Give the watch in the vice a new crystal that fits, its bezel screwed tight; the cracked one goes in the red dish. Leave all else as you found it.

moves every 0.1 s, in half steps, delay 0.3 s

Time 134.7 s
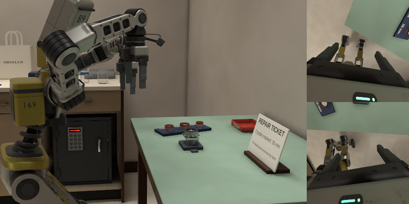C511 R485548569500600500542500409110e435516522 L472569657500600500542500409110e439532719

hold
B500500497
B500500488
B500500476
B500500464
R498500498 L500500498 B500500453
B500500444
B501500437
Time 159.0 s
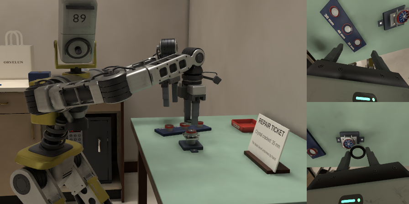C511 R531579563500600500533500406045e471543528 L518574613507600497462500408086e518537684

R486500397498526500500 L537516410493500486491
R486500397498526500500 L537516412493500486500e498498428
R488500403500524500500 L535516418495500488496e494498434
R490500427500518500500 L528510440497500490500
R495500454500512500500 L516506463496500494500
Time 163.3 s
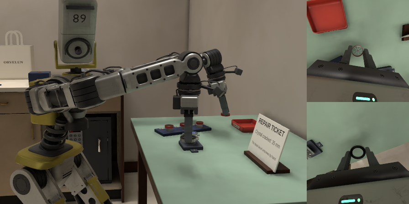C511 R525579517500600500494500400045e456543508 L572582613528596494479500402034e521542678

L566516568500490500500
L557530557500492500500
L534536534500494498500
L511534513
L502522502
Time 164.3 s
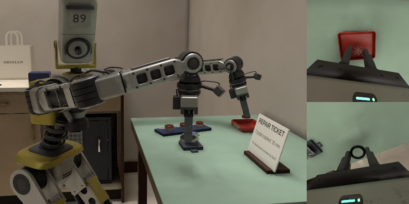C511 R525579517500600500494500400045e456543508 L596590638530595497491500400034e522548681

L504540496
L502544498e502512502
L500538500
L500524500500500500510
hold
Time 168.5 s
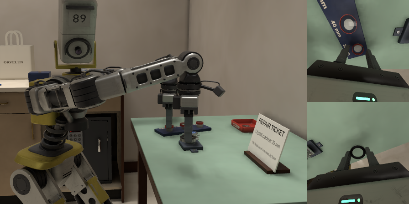C511 R525579517500600500494500400045e456543508 L515596615500600500491500400050e519544687

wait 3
L500500500500500500496
hold
hold
L500486500
L502468498
L507448484
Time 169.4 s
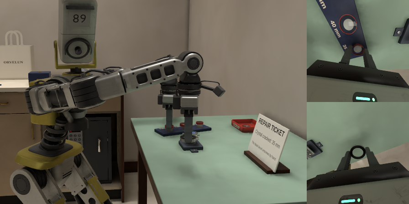C511 R525579517500600500494500400045e456543508 L515596615500600500491500400034e519545687

L512436467
L523448443
L533472422
L537490412
L537498410
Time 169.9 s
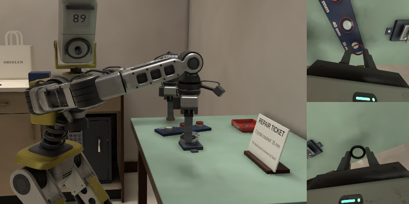C511 R525579517500600500494500400045e456543508 L517586612500600500491500400034e519540683

L539502410
L539504410
L535508416e487496415
L530516430e486502427
L521524457
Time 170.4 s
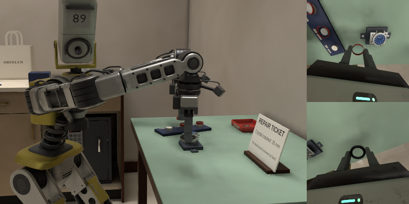C511 R525579517500600499494499400045e456543508 L526582589499600500491500400034e521538660

L509530484
hold
L500506502
hold
hold
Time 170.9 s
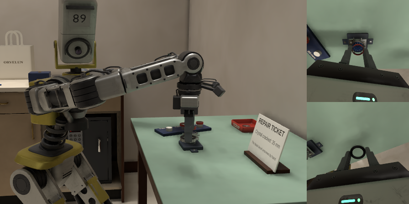C511 R525579517500600500494500400045e456543508 L533586574500600500491500400034e519540645

L500504500
L500508500
L500508500
L500508500
L502506500
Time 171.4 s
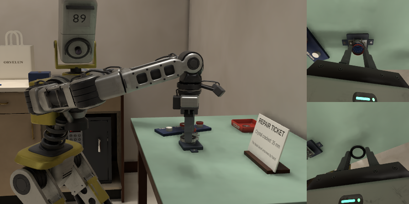C511 R525579517500600500494500400045e456543508 L533588574500600500491500400034e519540645

L502504500
L500502500
hold
hold
hold
hold
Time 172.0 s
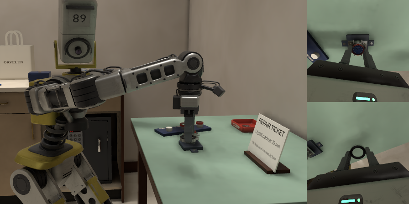C511 R525579517500600500494500400045e456543508 L533589574500600500491500400034e519541645

hold
hold
L500502500500500500513
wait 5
R503500514500498500500 L500484500
R504502532500492500500 L502466504500500500508
R508504561500484500500 L510450527
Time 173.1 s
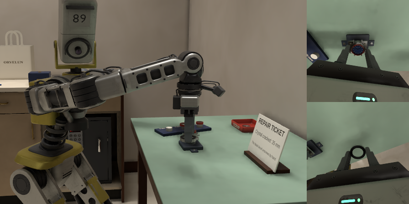C511 R525579517500600500494500400045e456543508 L533590574500600500491500400047e519541645

R511504583502480500500 L523446553500500500516
R512504597500476500500 L531464578
R512506599500476500500 L537488592500500500513
R514506601500476500500 L540500599
R514506601502474500500 L542502599500500500513
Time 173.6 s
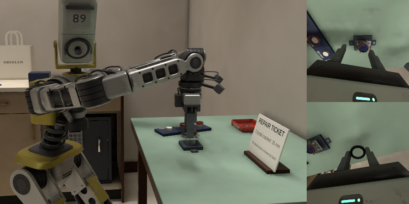C511 R527579532500600500506500400045e460543511 L536579582500600500491500400068e519537650

R512506599502474500500 L540502599
R512506599500476500500 L540500597502500502512
R512508597500476500500 L541500595e490504566
R513510587500478500500 L539500590500500500504e486502563
R509520555500486500500 L528500570
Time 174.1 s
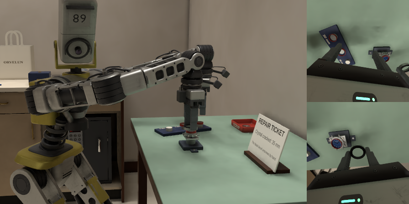C511 R531581559500600500529500404045e469544523 L547579609500600499491499400105e521539673

R503526520 L517500543
R500520502 L509498519
hold
hold
hold
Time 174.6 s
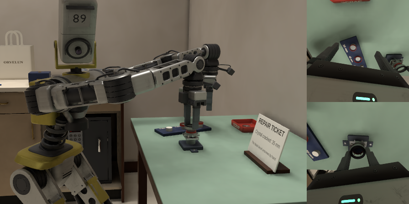C511 R533586574500600500542500409045e475545534 L555579627500600499491499400110e518541687

hold
hold
R500504498
R500510498
R500514500
R500514500500506500500
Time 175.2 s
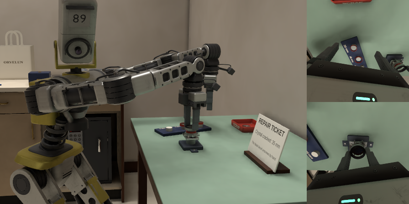C511 R533586574500600500542500409045e475545534 L555579627500600500491500400110e518541687

R500508500500544500500
R500502500500586500500
R500502500500606500500e496488498
R500502500500610500500
R500502500500612500500
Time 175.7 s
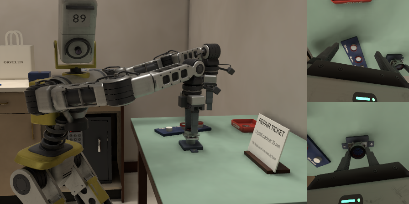C511 R533589574500600500520500402045e475547533 L555579627500600500491500400110e518541687

R500502500500610500500
R500502500500610500500
R500502500500610500500
R500502500500610500500
R500502500500610500500
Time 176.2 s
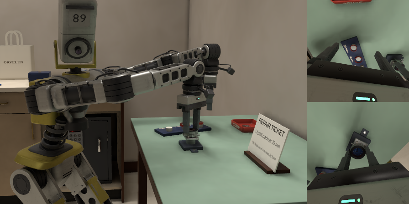C511 R533589574500600500427500432045e474544533 L555579627500600500491500400110e518541687

R500502500500610500500
R500502500500610500500
R500502500500610500500
R500502500500610500500
R500502498500612500500
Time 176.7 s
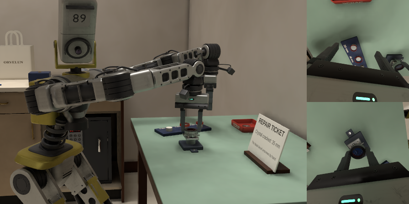C511 R533589574500600500404500528045e474543533 L555579627500600500491500400110e518541687

R500502498500612500500
R500502498500610500500
R500502498500610500500
R500502498500610500500
R500500498500610500500
